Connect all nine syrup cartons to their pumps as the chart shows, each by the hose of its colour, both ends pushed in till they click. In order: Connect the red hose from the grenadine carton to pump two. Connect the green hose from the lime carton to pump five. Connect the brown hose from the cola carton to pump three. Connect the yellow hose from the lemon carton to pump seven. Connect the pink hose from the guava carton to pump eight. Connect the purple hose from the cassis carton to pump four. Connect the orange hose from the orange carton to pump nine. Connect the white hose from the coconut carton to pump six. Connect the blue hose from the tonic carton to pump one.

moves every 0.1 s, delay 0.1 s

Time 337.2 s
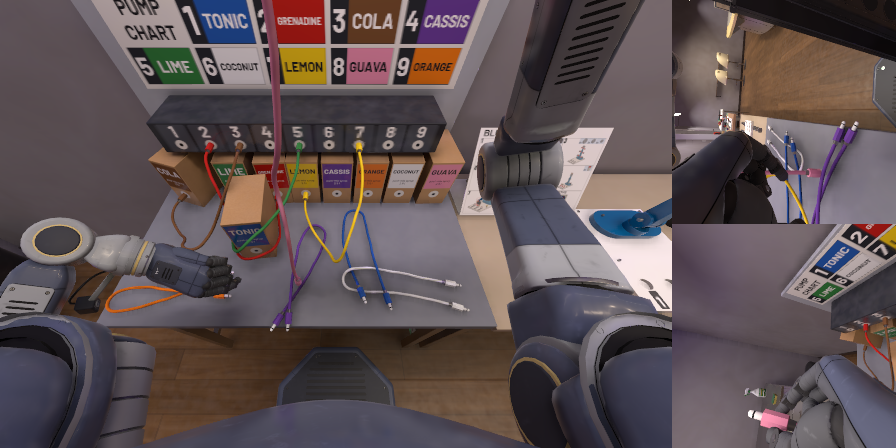C555 R481489312411482458455541579004t516533624i516559625m506545562r490542556l478542551e567560316 L441621297534580549418500557026t515482624i515425626m506456574r490460566l478461560e386599219 E500555

R501453498
R502459497
R504476496
R506494494
R508503494
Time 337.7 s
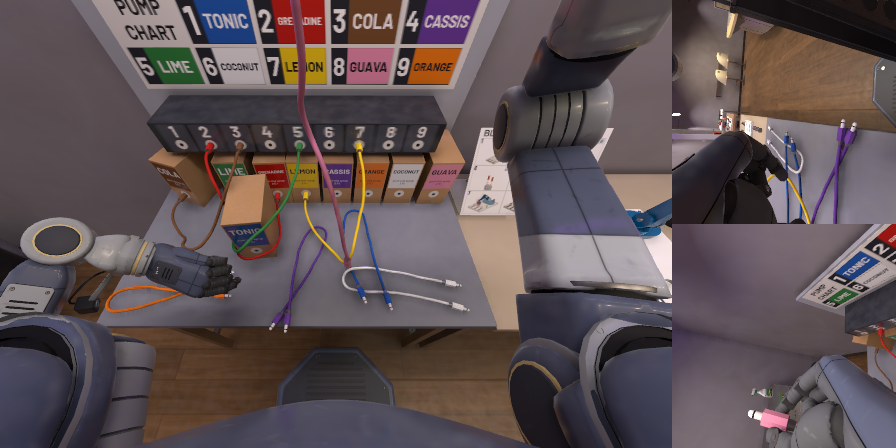C555 R482473311411482459455541579004t516533624i516559625m506545562r490542556l478542551e564545315 L441621297534580549418500557026t515482624i515425626m506456574r490460566l478461560e386599219 E500555

R508506493e508506500
R508508493e509507500
R507508492
R507507492t506529487i505473487r499501500
R507507492t505521492i503481492r499501499
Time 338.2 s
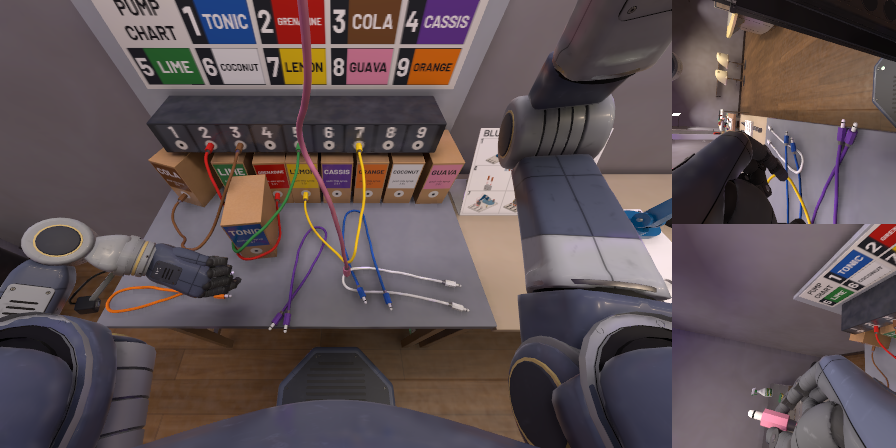C555 R485477308411481459455540580004t516533624i516559625m506545562r490542556l478542551e567548315 L441621297534580549418500557026t515482624i515425626m506456574r490460566l478461560e386599219 E500555

R507507493t504514495i502487495l500501500
R507507493
R508507493
R508507492t501514496
R507507492
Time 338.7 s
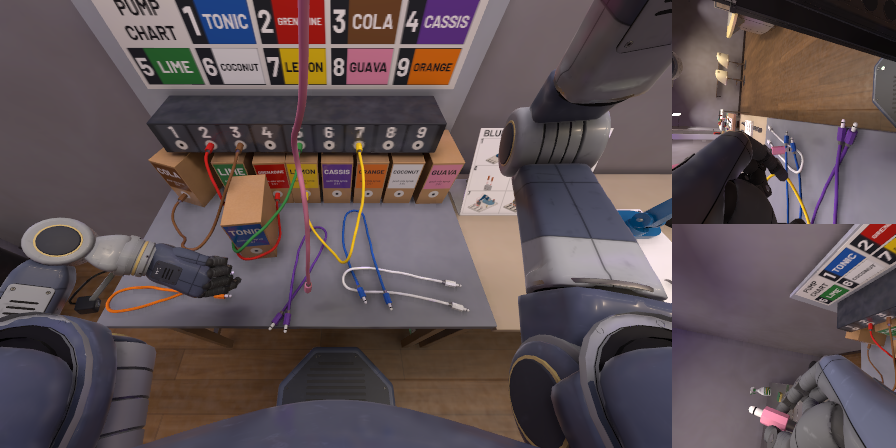C555 R489481305411481459455540580004t518533624i516560625m506545562r489543555l478543550e570552315 L441621297534580549418500557026t515482624i515425626m506456574r490460566l478461560e386599219 E500555

R506508493
R506514494
R505522494
R503532496
R502538498t501516494i503484494l501499500
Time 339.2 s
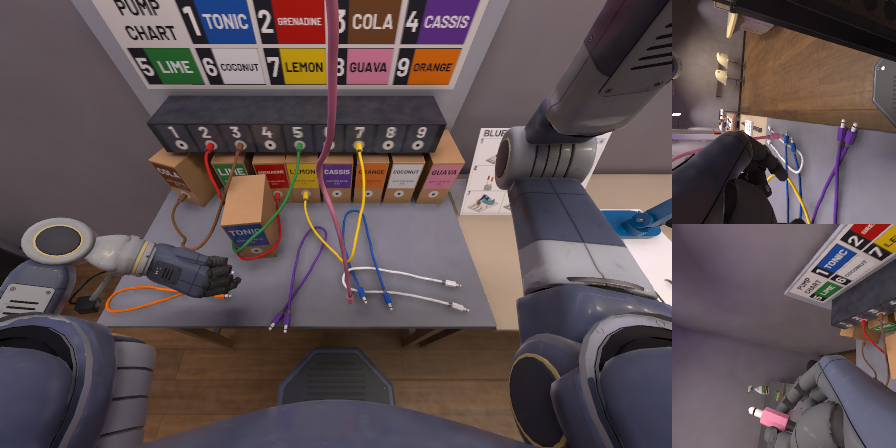C555 R491492302411481459455540580004t518533624i516560625m506545562r489543555l478543550e573563315 L441621297534580549418500557026t515482624i515425626m506456574r490460566l478461560e386599219 E500555

R501534499
R501526499t501519493i503481492
R501519498t502522492i504477491e504518496
R501514498t502520493i504479492e505513496
R501508498t501514496i502486495
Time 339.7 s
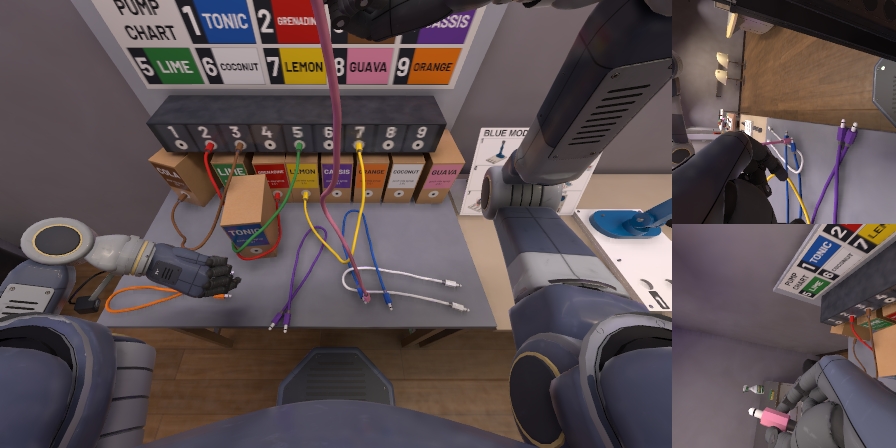C555 R491505302411481459455540580004t517533624i516559625m506545562r489543555l478542550e574575313 L441621297534580549418500557026t515482624i515425626m506456574r490460566l478461560e386598219 E500555

hold
R500500499500500499500i502485495
hold
hold
hold
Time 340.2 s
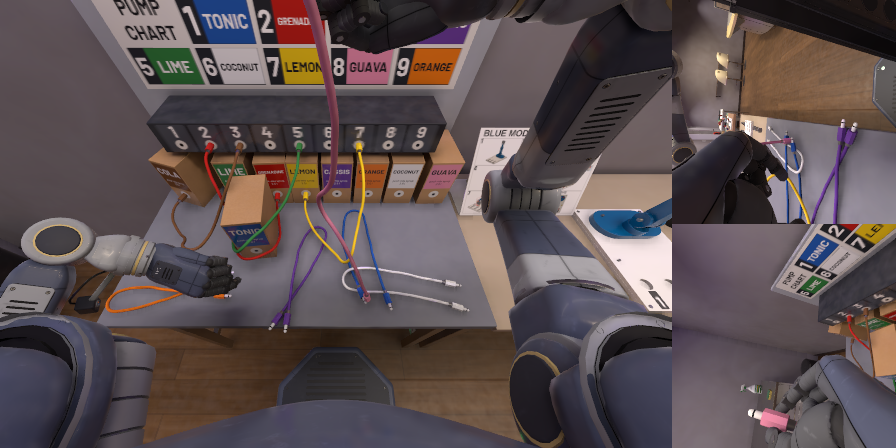C555 R491506302411482459455541579004t516533624i516560626m506545562r489543555l478542550e575577313 L441621297534580549418500557026t515482624i515425626m506456574r490460566l478461560e386599219 E500555

hold
hold
B500497500
B500486500
B499472500
R509499499500500501500 B499459500
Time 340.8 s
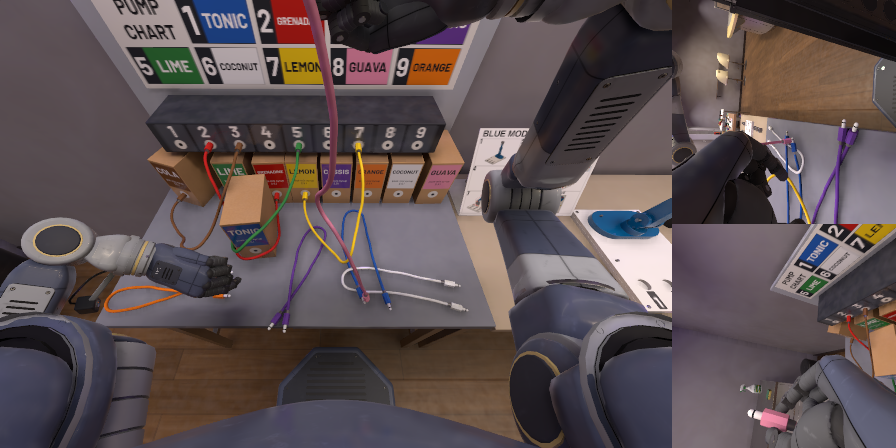C555 R491506302411483459455541579004t516533624i516560626m506545562r489543555l478542550e577577313 L441621297535580549418501557026t515482624i515425626m506456574r490460566l478461560e388599219 E500555

R511499498 B499449500
B499442500
B499441500
B499445501
B499452501
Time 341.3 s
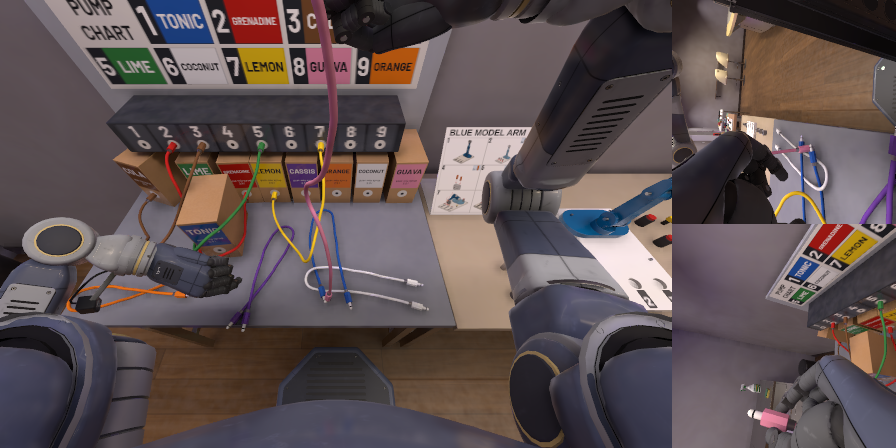C555 R491506302411481459455541579004t516533624i516560626m506545562r489543555l478542550e574577313 L441620297534580549418500557026t515482624i515425626m506456574r490460566l478461560e385599219 E500555

B499462500
B500474500
B500489500
hold
hold
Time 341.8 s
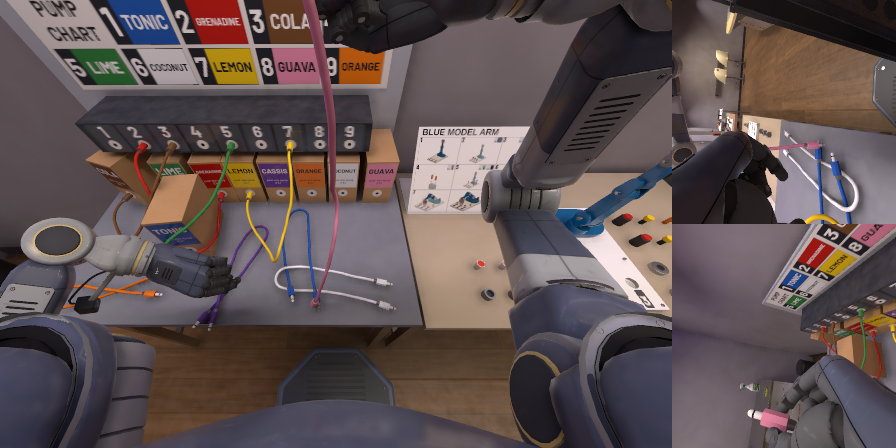C555 R491506302411481459455540579004t516533624i516560626m506545562r489543555l478542550e573577313 L440620297534580549418500557026t515482624i515425626m506456574r490460566l478461560e384599219 E500555

hold
hold
hold
hold
hold
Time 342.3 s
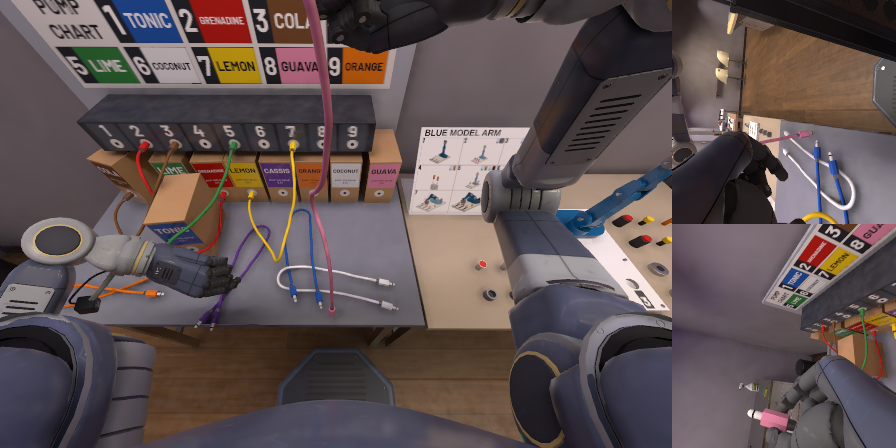C555 R491506302411482459455541579004t516533624i516560626m506545562r489543555l478542550e575577313 L441621297534580549418500557026t515482624i515425626m506456574r490460566l478461560e386599219 E500555

L499500499
hold
hold
hold
Rt503514495
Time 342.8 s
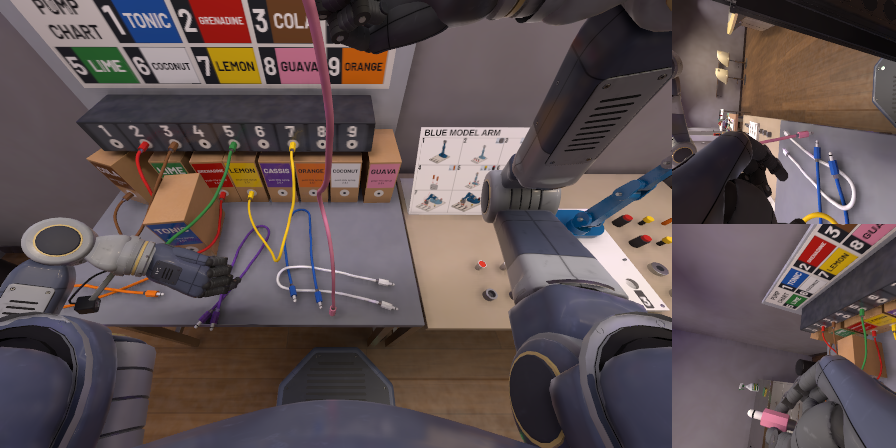C555 R491506302411482459455541579004t516533624i516560626m506545562r489543555l478542550e575577313 L441621297534580549418500557026t515482624i515425626m506456574r490460566l478461560e386599219 E500555

hold
hold
hold
hold
L506504496500503499500
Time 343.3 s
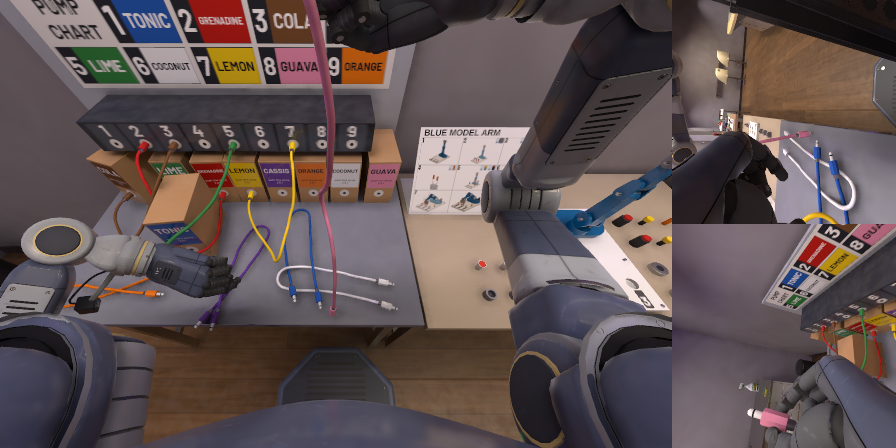C555 R491506302411482459455541579004t517533624i516560626m506545562r489543555l478542550e575577313 L441621297534580549418500557026t515482624i515425626m506456574r490460566l478461560e386599219 E500555

L513510493501507497500
L522518488501511494500
L530526484501515491500
L534530482502518490500e510516505
L535530482502519490500e500505511
